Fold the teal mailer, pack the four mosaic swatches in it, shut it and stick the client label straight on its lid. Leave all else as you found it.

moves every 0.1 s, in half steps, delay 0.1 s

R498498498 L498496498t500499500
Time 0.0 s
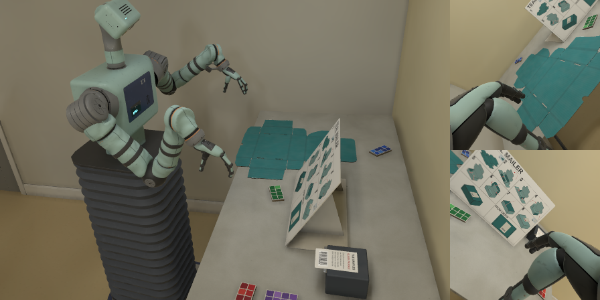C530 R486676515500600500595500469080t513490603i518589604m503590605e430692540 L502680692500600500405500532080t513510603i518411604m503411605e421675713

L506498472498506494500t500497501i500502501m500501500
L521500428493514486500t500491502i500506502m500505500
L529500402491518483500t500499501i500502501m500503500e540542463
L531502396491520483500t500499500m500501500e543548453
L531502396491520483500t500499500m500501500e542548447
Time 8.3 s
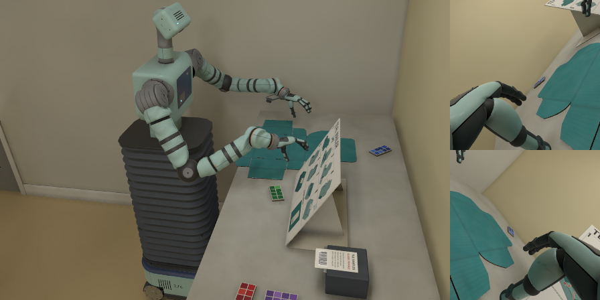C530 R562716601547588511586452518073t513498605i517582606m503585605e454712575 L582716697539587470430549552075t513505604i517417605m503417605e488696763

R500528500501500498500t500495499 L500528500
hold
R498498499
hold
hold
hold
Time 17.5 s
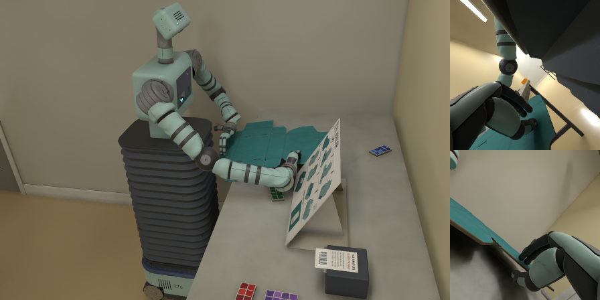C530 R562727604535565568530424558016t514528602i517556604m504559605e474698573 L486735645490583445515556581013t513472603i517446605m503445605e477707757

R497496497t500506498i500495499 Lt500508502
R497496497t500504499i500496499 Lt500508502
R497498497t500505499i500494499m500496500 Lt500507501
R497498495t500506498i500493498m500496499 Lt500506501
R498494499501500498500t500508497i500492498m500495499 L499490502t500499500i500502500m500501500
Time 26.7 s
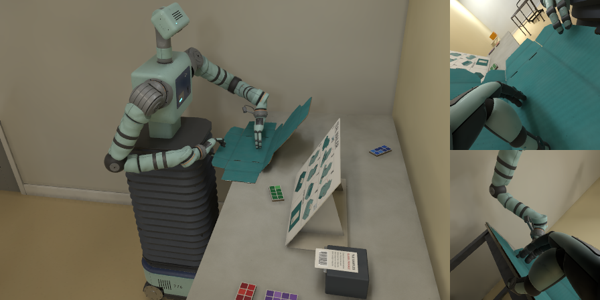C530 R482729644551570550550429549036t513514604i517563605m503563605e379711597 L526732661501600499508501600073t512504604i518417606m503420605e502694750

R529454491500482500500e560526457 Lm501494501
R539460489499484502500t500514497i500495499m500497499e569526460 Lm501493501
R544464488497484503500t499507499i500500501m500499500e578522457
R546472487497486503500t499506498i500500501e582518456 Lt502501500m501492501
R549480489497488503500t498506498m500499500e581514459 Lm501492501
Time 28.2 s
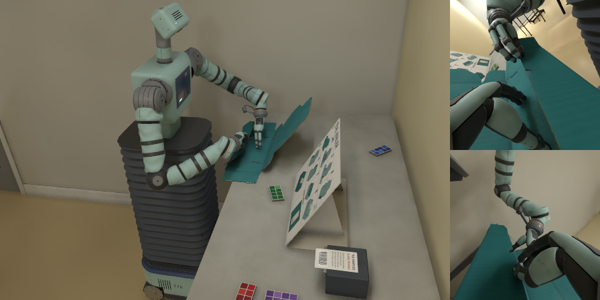C530 R509722637528581552538441571008t517535601i517555605m503555605e425718572 L526732661501600498507502600076t512505605i518417606m503416605e501694750

R512526499t490471505 Lt501489502i500507501m501505500
R512524499t489467505
Rt488463505 Lt502491502
R511518502t487460505 Lt502493501i500503500m501502501
R500504502502500500500t486459504 Lt502495501i500502500
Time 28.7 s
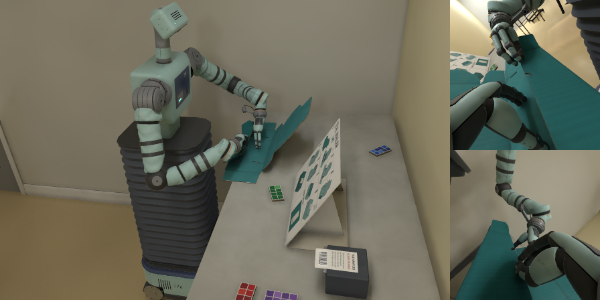C530 R509723636529580552538440571004t517538599i517555605m503555605e424718573 L526732661501600499508501600071t511503605i517420606m503418605e502694750

R489490505505500497500t486456503i500501500m500501500
R476476503509504496500t488457501 Lt501496500i500501500m500501500
R464470504509506496500t490463498i500502500m500502500e451504518 Lt501498500i500499500
R451474511509508496500t494476496e437506529
R444480517509512496500t503485497m500502500e422502534 Lt500498500m500500501
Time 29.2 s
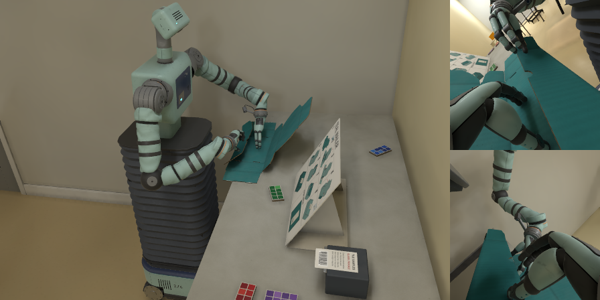C530 R504718638533576556538436567042t505501604i517557605m503556605e417719574 L526732661500600499508501600071t512503605i518421606m504418605e502694750

R440492516509514496500t508508502i500497499m500500499e411496541 Lt500499500i500498500
R442500515507512494500t508522503i500492498m500497499e409490543
R465500510t506528502i500490497m500495498e445490527 Li500498499
R490498502502502500500t503500500i500505501m500503501e483496508 Li500498499
R500500500t501496499 Lt501500500
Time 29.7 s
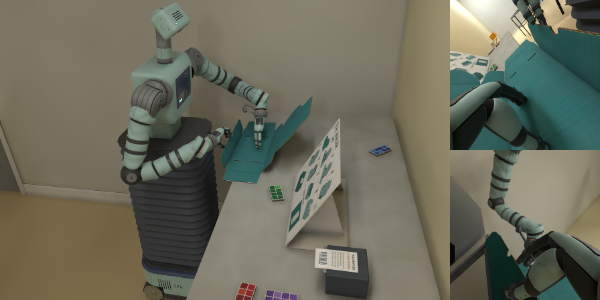C530 R490716642542571556541430558030t511509605i517550603m503555604e397718584 L526732661500600499508501600072t512503605i518420606m504418605e502694750

Rt500500499 Lm500499501
Rt500511500 Li500499500
Rt500506500i500499500m500499500
Rt501511499i500494499m500496499
R497502486504498501500t500499500i500508500m500507500
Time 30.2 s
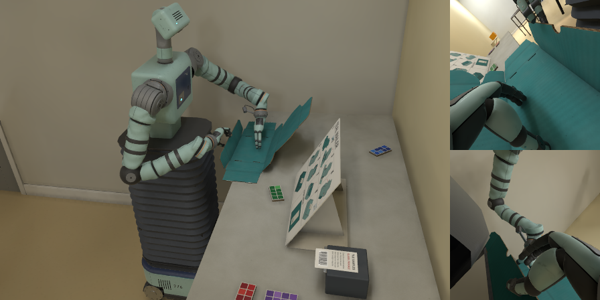C530 R490716642542571557541430558032t512514605i517559605m503559605e396718584 L526732661500600499508501600073t513504604i518418605m504418605e502694750

R491508459511496502500
R488514441515496501500e480478457
R489516435517496502500t500492500i500509500m500509500e480480468
R490514437519496502500t500496500i500504500m500504500e484482475
R488516439519496502500t500492500i500507500m500507500e487486480
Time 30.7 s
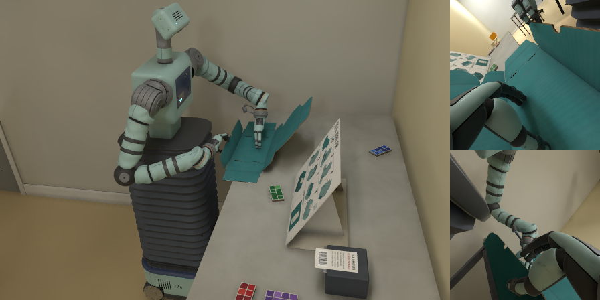C530 R487719631539565565541425552043t512512605i518567605m503567605e392714576 L526732661500600499508501600073t513504604i518417605m504419605e502694750

R498510447515496501500t500497500i500502500m500502500e500492484
R517502465508496500500t500493500i500507500m500507500
R534496480502496501500t500496500i500503500m500503500
R550492486499496502500t500492500i500507500m500507500
R558492495495494503500t500496500i500503500m500503500
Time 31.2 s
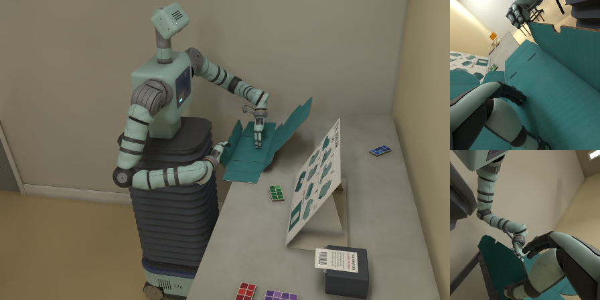C530 R489720619535558573539420544059t513503605i518576605m503575605e395712570 L526732661500600499508501600073t513504604i518417605m504419605e502694750

R560492509491492506500t500497500
R556494522489490507500t499503500i500498500m500498500
R549498534487490505500t499510501i500494501m500496500
R537500547486490503500t499508501i500496501m500497500
R525502554488490503500t499506500i500497500m500498500
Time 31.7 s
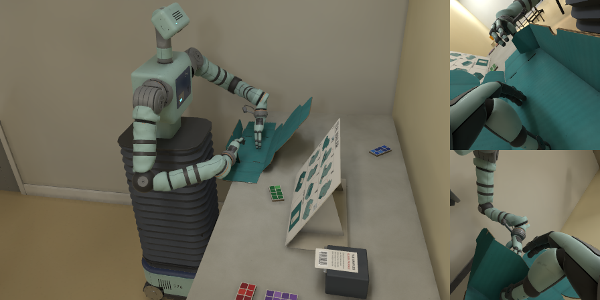C530 R504720622526566571539426554063t514501605i518576606m503577605e416713563 L526732660500600499508501600073t513504604i518417605m504419605e502694750

R511506557490486502500t499504500i500498500
R497510556490482502500m500499500
R487512550491480504500t500504500i500498500m500497500
R479512542492476508500t500504500i500497500
R481508525494482508500t500505500i500496500m500497500
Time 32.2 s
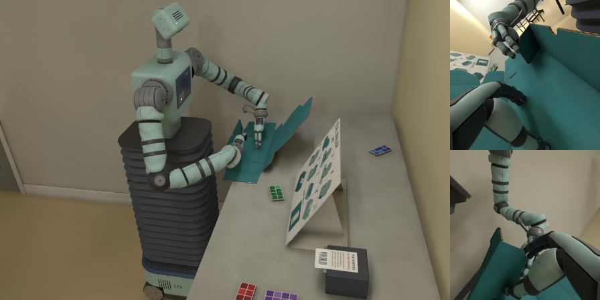C530 R506723637514573567532433567053t513508605i518572606m503574605e429714564 L526732660500600499508501600073t513504604i518417605m504419605e502694750

R493500504t501507499i500495499m500496499
R507490478503510497500t501496499i500502499m501500500
R521482450510526491500t501493499m500501500
R518480426512528489500t500489499i500506500m500504500
R504486411508520492500i500504500m500504500
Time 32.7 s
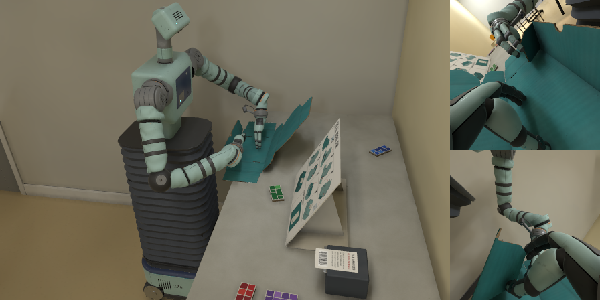C530 R506722634514573567533432566049t513509604i518571605m504571605e428713562 L527732660500600499508501600073t513504604i518417605m504419605e502694750

R510496409500502490500t500497500i500503500
R533504419492480481500
R552510424486466475500t500501501
R561512426483462471500
R567512435484466475500t500501500
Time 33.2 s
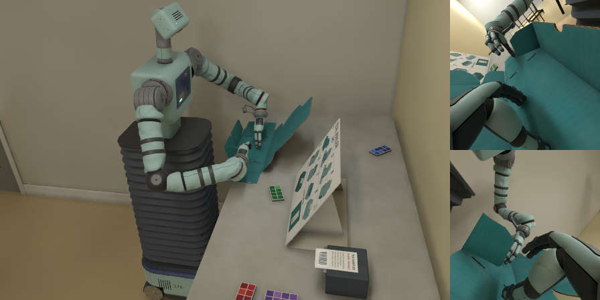C530 R513722611521571567518429569060t513503604i518575605m504575605e431708556 L526732660500600499508501600073t513504604i518417605m504419605e502694750

R577514451488476482500
R563512471491486490500
R530504489495494495500
hold
hold
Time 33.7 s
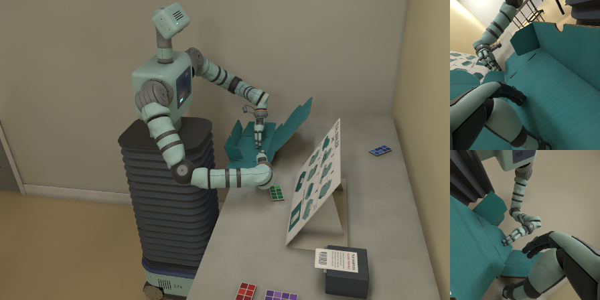C530 R528725600518573565493435575059t513504604i518575605m504575605e453701556 L527732660500600499508501600073t513504604i518417605m505419605e502694750

hold
R500498500
hold
R502500501
hold
hold
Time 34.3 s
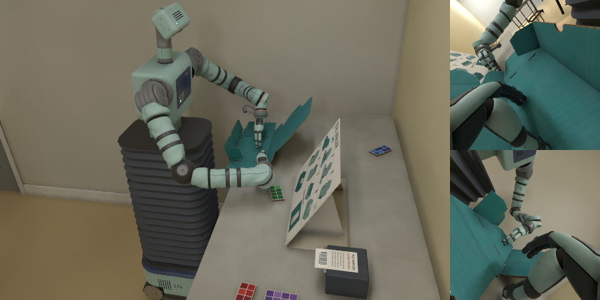C530 R529725600519574565493435576059t513504604i518575605m504575605e454701556 L526732660500600499508501600073t513504604i518417605m504419605e502694750

R500498500
hold
R503498503
R516502515
R529504526
R525500535
R511496540
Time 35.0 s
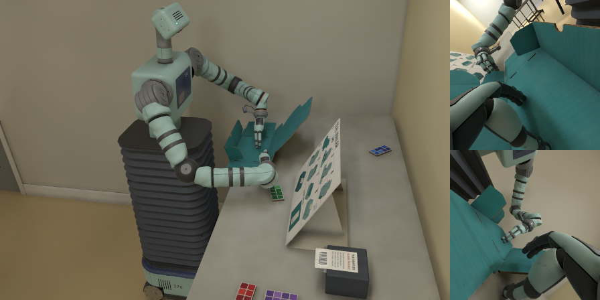C530 R532726603519574565493435576059t513504604i518575605m504575605e457701558 L526732660500600499508501600073t513504604i518417605m504419605e502694750

R490484535500502500500
R470474523500504500500
R462468523502504501500
R464466533503506503500
R473470543503508505500
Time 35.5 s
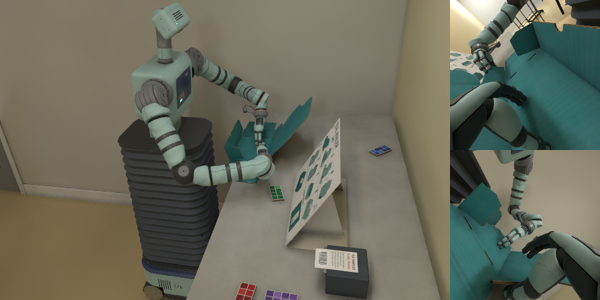C530 R528722611520574565495435576059t512503604i518575605m504575605e452704558 L526732660500600499508501600073t513504604i518417605m504419605e502694750

R481476552505508505500t500502500i500499500
R495484557505512505500t501507500i500496500m500498500
R505494558504514507500t501512500i500494500m500497500
R517506556503516503500t501509500i500496500
R525516548502522500500t500508500i500496500m500496500
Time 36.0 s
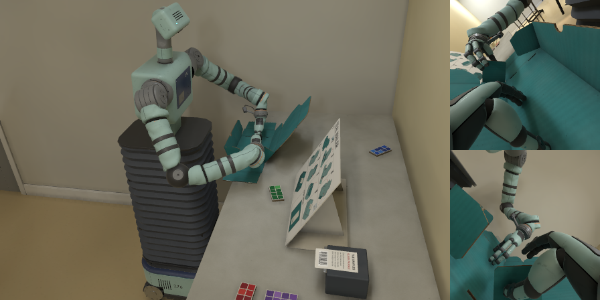C530 R525717625522573564507433574053t513507604i518571605m504574605e447708561 L526732660500600499508501600073t513504604i518417605m504419605e502694750

R531522536499528496500t500507500i500496500m500496500
R528524524494530493500t500507500i500494500m500495500
R517514510494518493500t500508500i500494500m500495500
R499500496500502498500t500507499i500495499
R479482478503482503500t500501500i500499500m500499500
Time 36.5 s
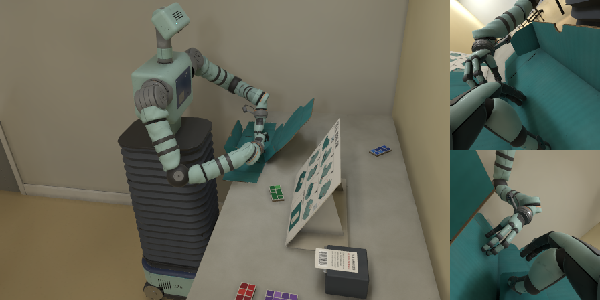C530 R532722633538573557520434572036t513517604i518564605m504567605e445714570 L526732661500600499508501600073t513504604i518417605m504419605e502694750

R462468460504466507500t499496500i500502500
R460472433503468505500t499486501i500510501m500506500
R461484412502480501500t499493500i500503500m499500500
R449496413502500501500t500491500i500506500m500504500
R435506421503516505500t500498500i500501500m500501500
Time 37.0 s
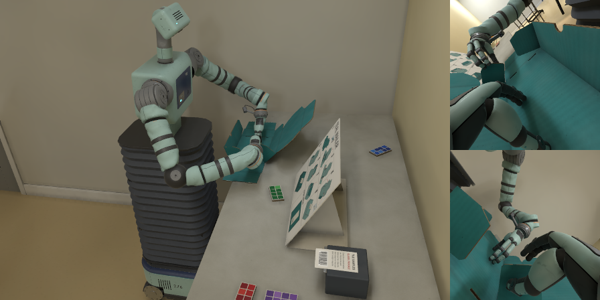C530 R523717619523573565507433573044t512511605i518568606m503569605e444707558 L527732660500600499508501600073t513504604i518417605m504419605e502694750

R424510427504522507500
R422512430504526507500t500503500i500497500m500497500
R422514430506528507500t500505500i500498500m500499500
R423516432506526507500t500502500i500498500m500498500
R426520435506526509500t500502500
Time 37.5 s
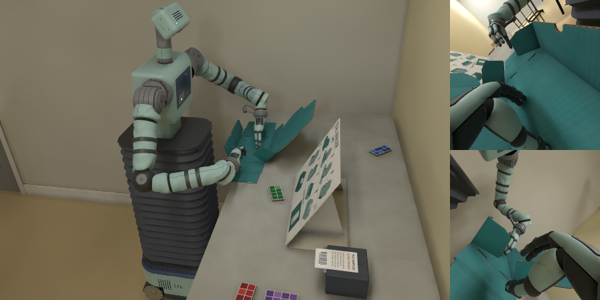C530 R503720599533572561527431567044t513511604i518568605m503568605e414705552 L526732660500600499508501600073t513504604i518417605m504419605e502694750

R433528442504524507500t501508499i500494499m500496499
R459558464503514503500t501500500i500499500m500499500
R485578487t500507500i500495500m500497500
R497554497t499498500i500501500m500499500
R500516500498502502500m500499500
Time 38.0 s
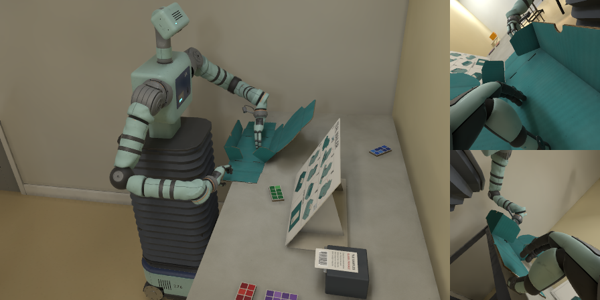C530 R490733586540571558540430559037t513516604i517564605m503566605e396705559 L526732660500600499508501600073t512504604i518417605m504419605e502694750

Rt500497500
R500498500
R503498503
R508498519
R513498532
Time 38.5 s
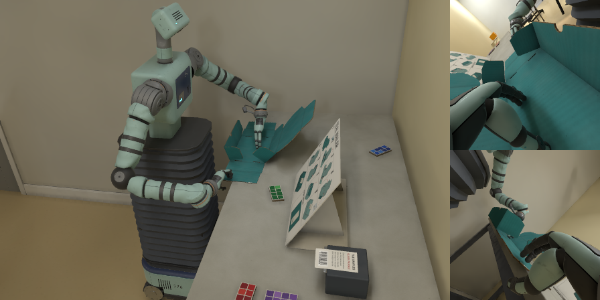C530 R490735586539572557541431559038t513514604i518565605m503565605e396706560 L526732660500600499508501600073t513504604i518417605m504419605e502694750

R515496540
R513490538t500501500i500498500m500498500
R508470525503498497500t500504500m500499500
R504448509507498494500t500501500m500499500
R508434506507498496500t500502500
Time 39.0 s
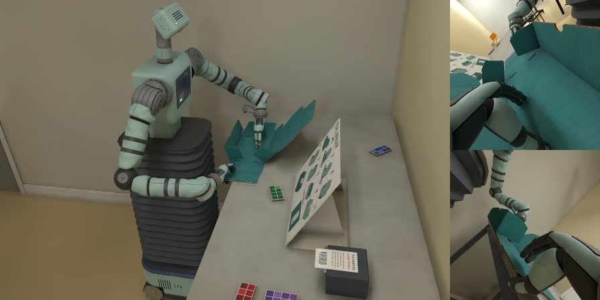C530 R493732595540571558540430559036t513515604i518564605m503564605e398708562 L526732660500600499508501600073t513504604i518417605m504419605e502694750

R513432511507496496500t500506499i500497500m500499500
R517432519509494494500t500508499i500496500m500498500
R524434523511492493500t500499500i500500501m500499500
R530440530511492493500i500502500
R531448538511490493500t499496500
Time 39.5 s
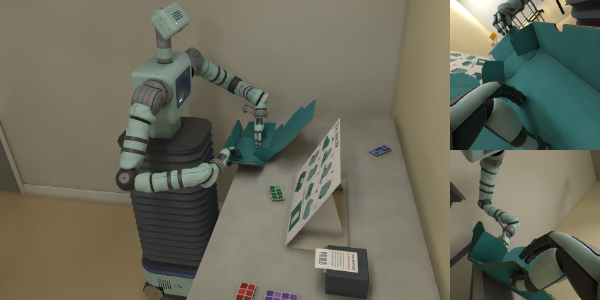C530 R497714599540565565534424555030t513519604i517561605m503562605e402706557 L526732660500600499508501600073t513504604i518417605m504419605e502694750

R533452544511490493500
R535454545511492493500t499500500
R534460550513492493500
R531468556513492493500
R530476559511492495500t500502500
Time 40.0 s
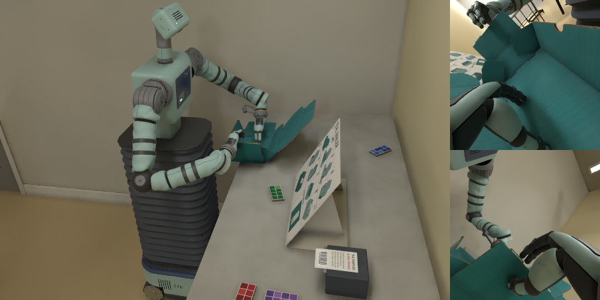C530 R506701611537555575525416549036t512513604i518563605m503562605e416710558 L526732660500600499508501600073t513504604i518417605m504419605e502694750

R528482557511492495500t500503500
R518490541509496496500
R510496524t500503500
R505498513501500498500t500503500
R501496506
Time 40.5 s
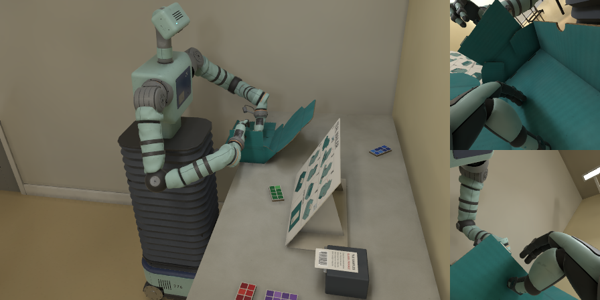C530 R512698624535547581519412543035t513515604i518563605m503562605e426714564 L526732660500600499508501600073t513504604i518417605m504419605e502694750

R493486489498502500500
R487472468495502503500 L499508502
R479456452493504504500 L500492502502498500500
R475448446491506504500 L500474502
R482464465 L498474500
